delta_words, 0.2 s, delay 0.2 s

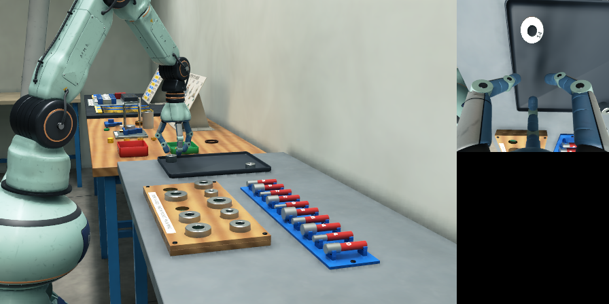R -163 330 1618, 1 100 -2, 98 -1 -22, 46, tips 0 -31 146, 27 15 146, -27 16 146. Base. Camera 380, 0 20 98, 100 0 0

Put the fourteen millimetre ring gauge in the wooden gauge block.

R left 23 down 2 away 71 tipaway 1 cw 5t500500500i500500500m500500500
